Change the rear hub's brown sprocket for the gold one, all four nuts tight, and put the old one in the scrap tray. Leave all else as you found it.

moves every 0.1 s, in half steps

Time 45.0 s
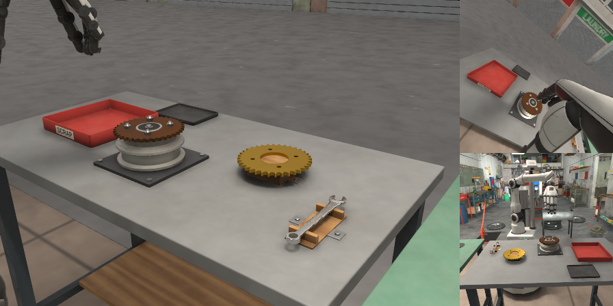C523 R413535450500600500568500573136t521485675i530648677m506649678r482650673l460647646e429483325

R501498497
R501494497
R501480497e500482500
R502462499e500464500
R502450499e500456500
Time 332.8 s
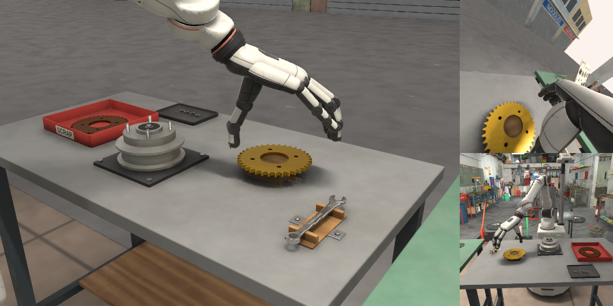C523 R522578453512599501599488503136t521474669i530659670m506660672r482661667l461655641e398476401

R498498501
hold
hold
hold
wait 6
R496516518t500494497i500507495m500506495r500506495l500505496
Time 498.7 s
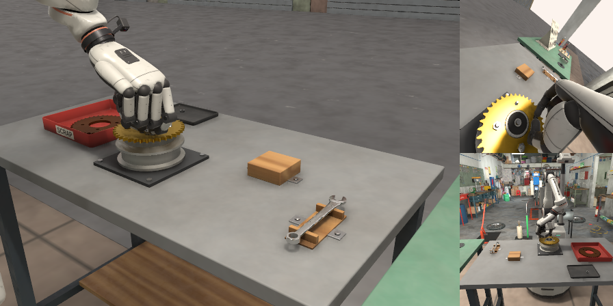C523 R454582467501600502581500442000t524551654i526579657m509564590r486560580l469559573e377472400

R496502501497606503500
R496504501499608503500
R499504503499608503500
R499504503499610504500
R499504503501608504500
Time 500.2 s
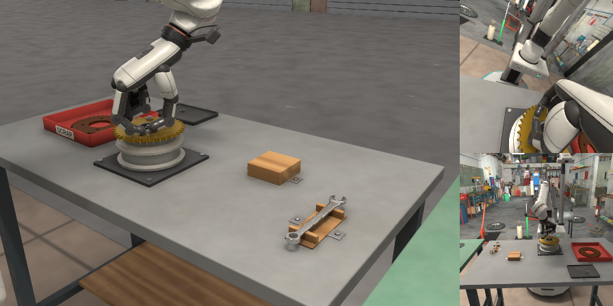C523 R454582468501600500408501461000t524551653i526580657m509564590r486560580l469559572e408487421

R499498498503498501500t500499500i500501500m500500501
Rt500499500i500502500m500500501
R501500497500498500500t500498500i500502500
R499498498500494500500t500497500i500503500
R497498499500478500500t500495500i499506500m500499502r500499502l500499502
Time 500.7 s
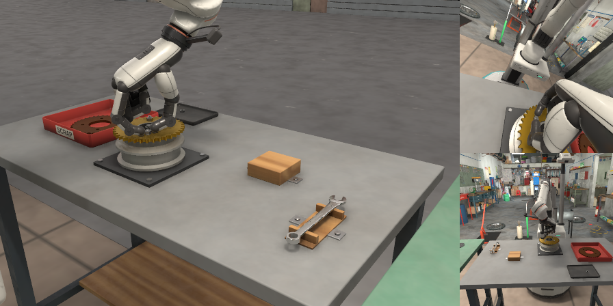C523 R454582468500600500409500458003t524549654i526582657m509564590r486560580l469559572e408487421

R497498497500458500500t500497501i499506500m500499507r500496504l501497504
R497498497500428500500i499504500m500499508r500498508l501497508
R497498497500404500500i500501500m500500509r500499506l500499505
R497498497499394498500m500500508r500500504l500500503
R499498496499392498500m500498505r500500503l501500502
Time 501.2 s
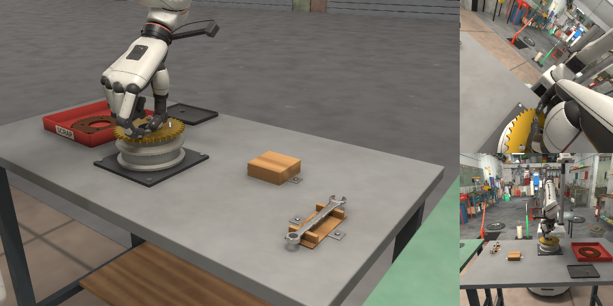C523 R453582468500600502459502409008t524546655i525588657m509562601r486558588l469556580e400485423

R499498496497392499500m500500503r500500503l501500502
R501498496497392497500m500500502r500500503l501500502
R501498496499392496500r500500503l500500503
R501496496499392498500r500500503
R501496496499392498500
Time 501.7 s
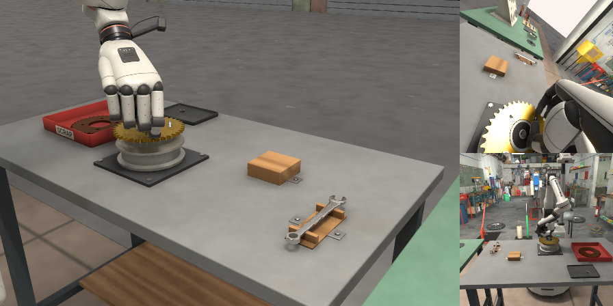C523 R454582467500600501548501412008t524546655i525588656m509562605r486557592l469556583e383475410

R501496497501394497500l501500501
R501496497502398499500
R501498497502404499500
R501498497503412497500
R499496498504422499500
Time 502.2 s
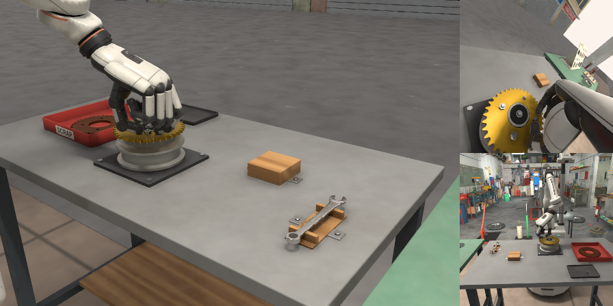C523 R455582467499600499600501498008t524546655i525588657m509562605r486558593l470556584e370470387

R499498498502432499500
R501498497504442499500
R502498499504452499500
R502496499504458499500
R502498499502464499500
